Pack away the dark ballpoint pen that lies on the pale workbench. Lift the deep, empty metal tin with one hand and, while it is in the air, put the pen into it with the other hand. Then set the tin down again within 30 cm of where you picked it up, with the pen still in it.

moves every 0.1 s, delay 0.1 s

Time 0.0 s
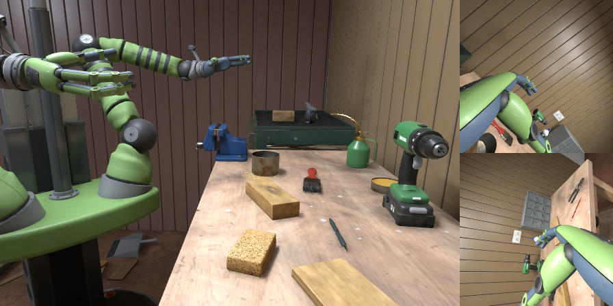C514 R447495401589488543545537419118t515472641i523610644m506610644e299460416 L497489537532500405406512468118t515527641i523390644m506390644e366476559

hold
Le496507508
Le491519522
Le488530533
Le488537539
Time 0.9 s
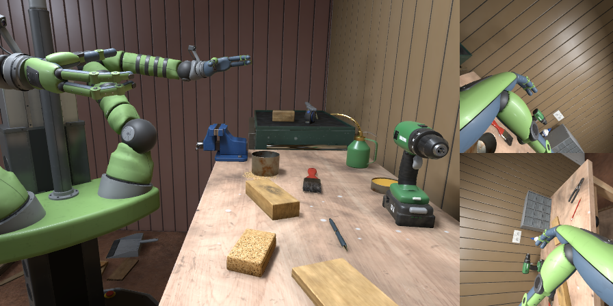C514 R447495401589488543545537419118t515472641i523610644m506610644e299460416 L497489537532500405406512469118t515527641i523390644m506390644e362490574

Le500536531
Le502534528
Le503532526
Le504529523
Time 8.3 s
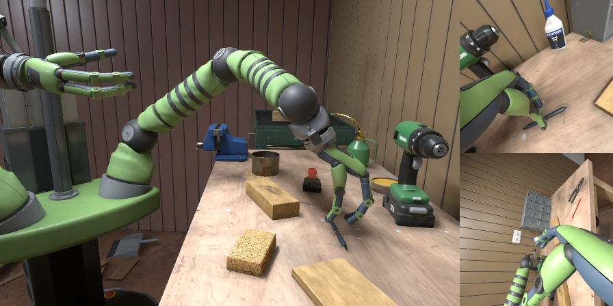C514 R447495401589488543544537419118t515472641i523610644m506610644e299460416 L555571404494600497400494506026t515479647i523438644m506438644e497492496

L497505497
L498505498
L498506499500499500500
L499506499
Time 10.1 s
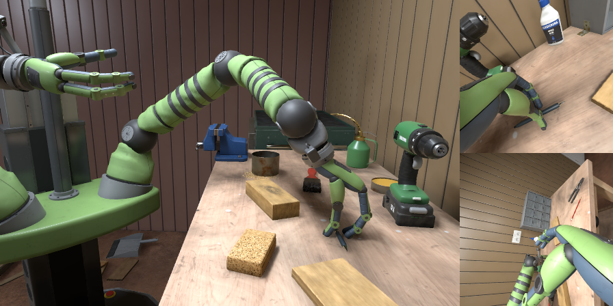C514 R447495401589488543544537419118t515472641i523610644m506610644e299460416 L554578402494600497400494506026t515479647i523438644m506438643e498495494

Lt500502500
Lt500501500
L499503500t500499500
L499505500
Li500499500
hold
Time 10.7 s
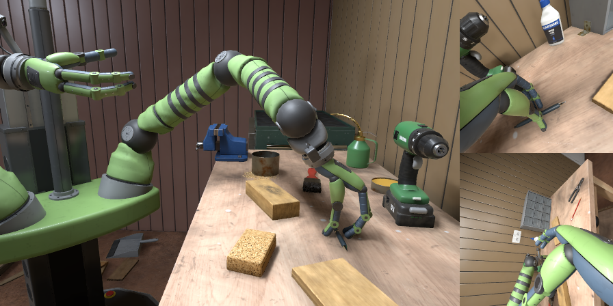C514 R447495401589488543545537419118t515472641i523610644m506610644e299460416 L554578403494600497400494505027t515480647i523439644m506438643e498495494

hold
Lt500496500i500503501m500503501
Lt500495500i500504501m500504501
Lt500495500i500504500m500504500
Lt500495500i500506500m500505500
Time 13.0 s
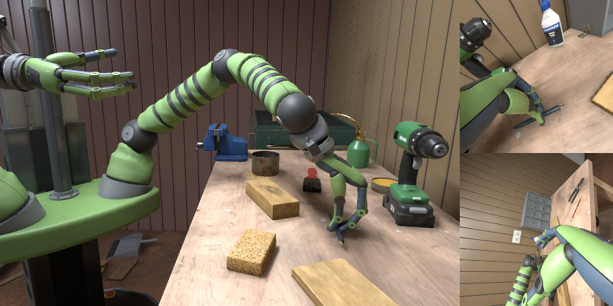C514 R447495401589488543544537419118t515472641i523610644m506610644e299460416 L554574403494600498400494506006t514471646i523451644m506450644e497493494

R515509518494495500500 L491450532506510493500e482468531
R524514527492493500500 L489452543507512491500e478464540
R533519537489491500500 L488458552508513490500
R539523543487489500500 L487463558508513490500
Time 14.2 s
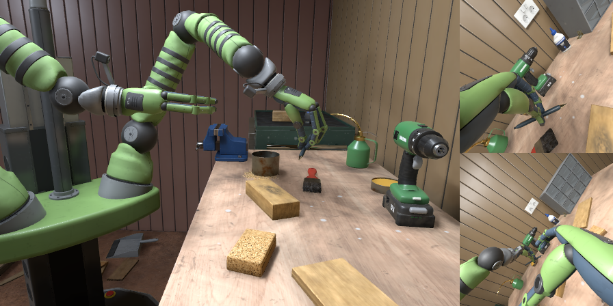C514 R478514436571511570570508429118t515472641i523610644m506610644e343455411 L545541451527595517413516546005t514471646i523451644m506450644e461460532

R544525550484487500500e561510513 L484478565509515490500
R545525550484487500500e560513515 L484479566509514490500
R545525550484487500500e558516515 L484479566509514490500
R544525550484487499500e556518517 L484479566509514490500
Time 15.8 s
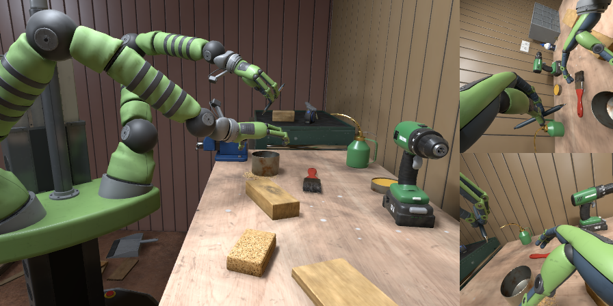C514 R522553494532557576595478477118t515472641i523610644m506610644e404479431 L532518520568571518457520588005t514471646i523451644m506450644e402473580

hold
R499500500
hold
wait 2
L498499499
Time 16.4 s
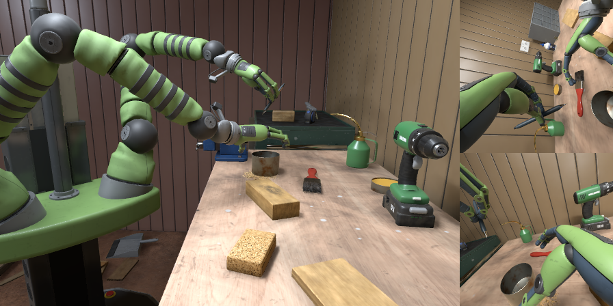C514 R523555495531558576595478478118t515472641i523610644m506610644e405480431 L532518520568571518457520588005t514471646i523451644m506450644e402473580

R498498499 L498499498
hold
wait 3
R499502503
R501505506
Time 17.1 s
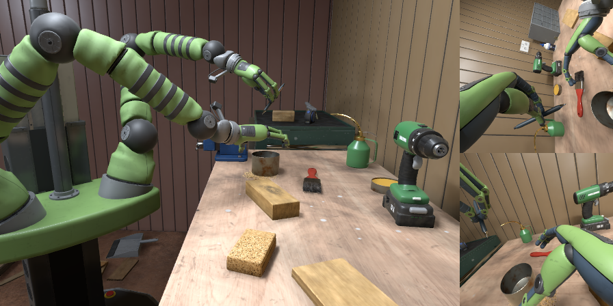C514 R523554495531558576595478478118t515472641i523610644m506610644e405480431 L532518520568571518457520588005t514471646i523451644m506450644e402473580

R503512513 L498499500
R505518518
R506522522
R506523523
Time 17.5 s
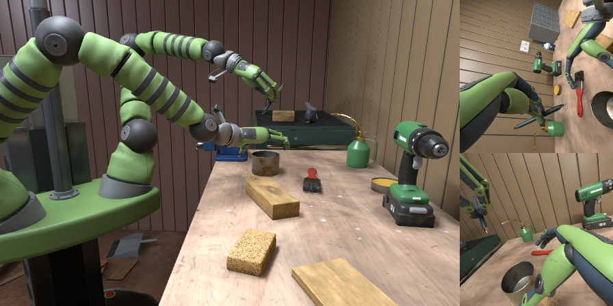C514 R524558498531558576595478478118t515472641i523610644m506610644e407482434 L532518520568571518457520588005t514471646i523451644m506450644e402473580

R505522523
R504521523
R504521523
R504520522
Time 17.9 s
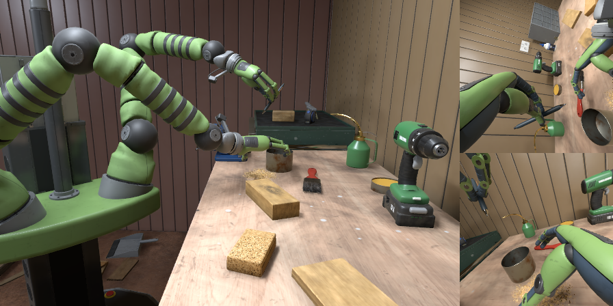C514 R526565505531558576595478479118t515472641i523610644m506610644e411486441 L532518520568571518457520588005t514471646i523451644m506450644e402473580

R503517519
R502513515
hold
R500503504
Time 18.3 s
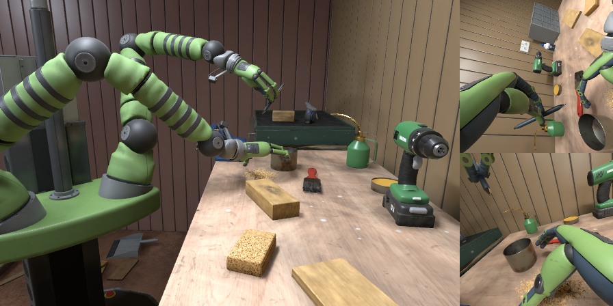C514 R527571512531558576595478478118t515472641i523610644m506610644e414491447 L532518520568571518457520588005t514471646i523451644m506450644e402473580

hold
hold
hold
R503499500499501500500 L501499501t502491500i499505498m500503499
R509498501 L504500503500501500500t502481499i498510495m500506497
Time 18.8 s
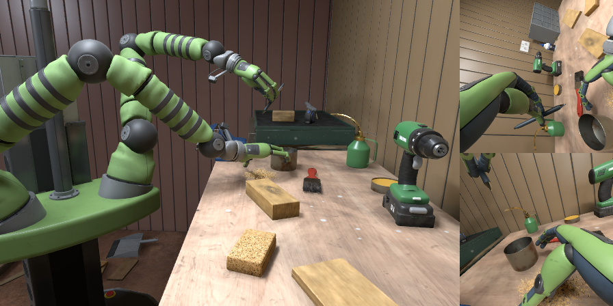C514 R527572513531558576595478478118t515472641i523610644m506610644e415491448 L532518520568571518457520588005t514471646i523451644m506450644e402473580

R517496503500502500500 L509502506500503500500t503470496i496516491m499510495
R524495505501503499500 L514504509500504500500t503468495i496517491
R527496509501504499500e510518515 L520505512500505499500t503468495m499511495
R527497513501504499500e509519519 L523506515500506499500t503472494i496516493m500509496
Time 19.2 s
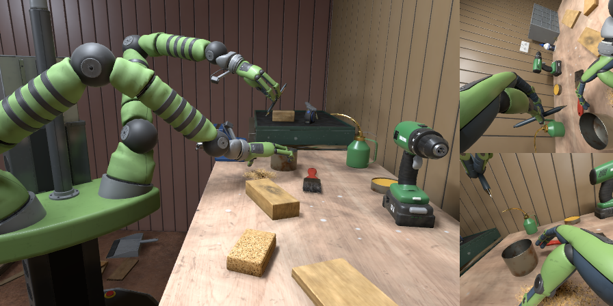C514 R532571514532558575595478477118t515472641i523610644m506610644e416494449 L534519522569571516459520589000t514462646i522455641m505454642e405475583

R524498518500504500500e509520523 L525507516500507499500t504472494i495517493m500510496
R519499517e507518521 L522506514500507500500
R511499513500502500500e504512515 L514504509i501519491
Lm501509496
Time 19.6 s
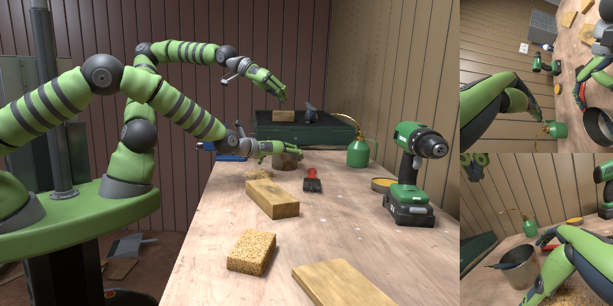C514 R541571519535558574594478473118t515472641i523610644m506610644e419500455 L542521526570570511465520591000t511463645i515454643m505455642e414482592

Lt506470495
Lt504475496i498515493
R499499500 L499499500t503483498i499510496m499506498
Lt502492499i501505498m499504499
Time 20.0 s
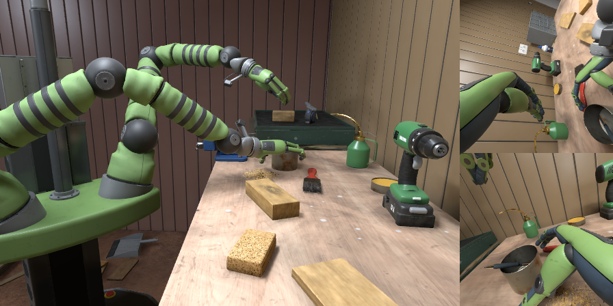C514 R542571520536557574593478472118t515472641i523610644m506610644e420501457 L544522527570571510467520592000t513462646i521456643m506455643e417484594

Lt501500499i502500500m499501500e505508507
Lt500501499e509515513
Li500499500m500500501e512522518
Le515525520
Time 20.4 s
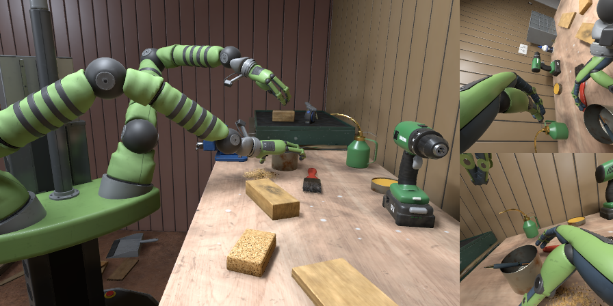C514 R542571520536557574593477472118t515472641i523610644m506610644e420501457 L544522527570571510467520592000t514463645i524455644m505455644e417486596

Li500501500e516528521
Le518530521
R497499498 L499500499500499500500t499502500i499500500m500499500e514522515
R493498494 L499501499500497500500t499508500i501494500m500493500e506506504
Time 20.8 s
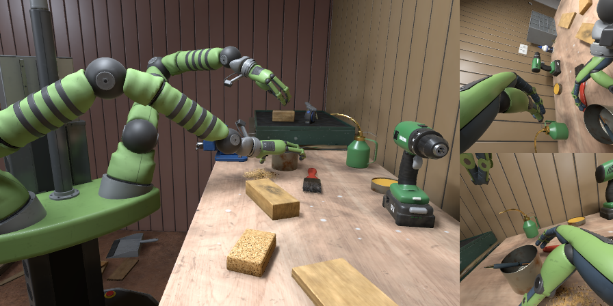C514 R542571520536557574593477472118t515472641i523610644m506610644e420501457 L544522527570571510467520592000t514463645i525454644m505454645e422494602

R485497489 L499503497500492500500t499515501i501487500m500486500e493482488
R476496483 L499504495499487499500t500515501i501486500m500486500
R469496481 L499507493499482499500i499490500
R465495480 L500510492498480499500e480440446
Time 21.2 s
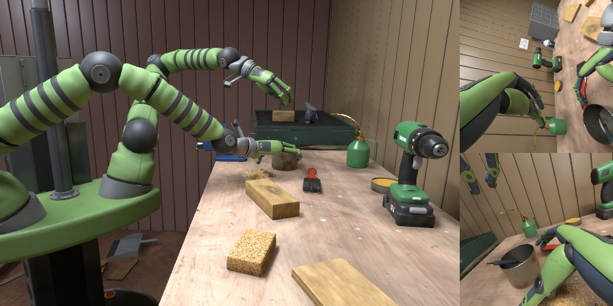C514 R537570516536557574593477472118t515472641i523610644m506610644e417498456 L544523527569570516458521589021t513477646i525441644m505441644e422491600

R463495482 L500512492498479499500e494454455
R460496483 L501513491498478499500t501500500i499500500e508470468
R456496485 L502512491498477498500t501499500m501501499
R453496487 L502511491498475498500
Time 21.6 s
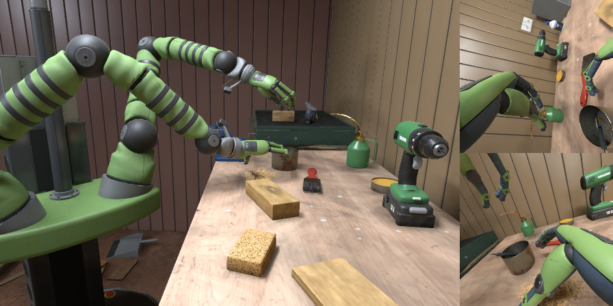C514 R526569511536557574593477472118t515472641i523610644m506610644e411488454 L545527526564571531439522576025t514479647i524439644m505439644e418475585

R454495489 L502509491497474497500
R462496493e479479500 L502509492497474497500
R472497495e485486501 L502510492498474497500
R483498497e491492502 L503510492498474498500
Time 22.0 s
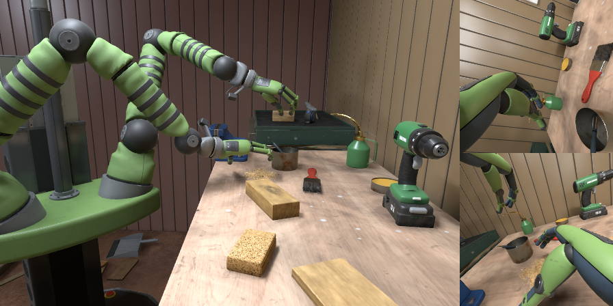C514 R512568507536557574593477472118t515472641i523610644m506610644e403480452 L545530524555570546421525556024t515479647i523439644m506440644e426469577

L503511492498474498500
L503511492498475498500
L502511493498475498500
R499500500 L502511494498474498500
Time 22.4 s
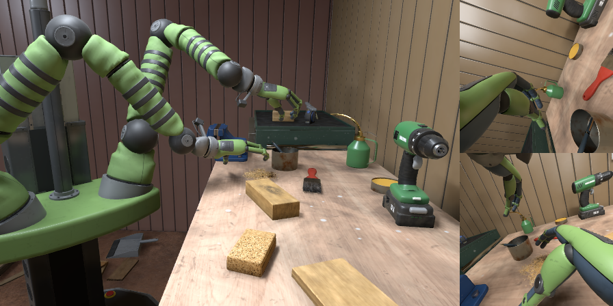C514 R510568507536557574593477472118t515472641i523610644m506610644e401477453 L546534522541571558409528531024t515479647i523439644m506440644e437463564

L502512494498474499500
L503514496499474499500
L503516498499474499500
L502519501499474498500
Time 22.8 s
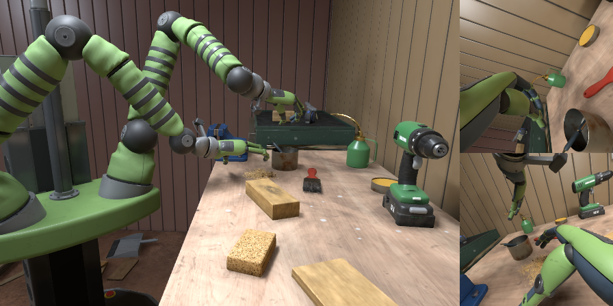C514 R510568507536557574593478472118t515472641i523610644m506610644e401477453 L546539521524572565404530503024t515478647i523439644m506440644e447459548

L501522503498474498500
L501525507498475498500
L501528510498475498500
L500529512498476499500
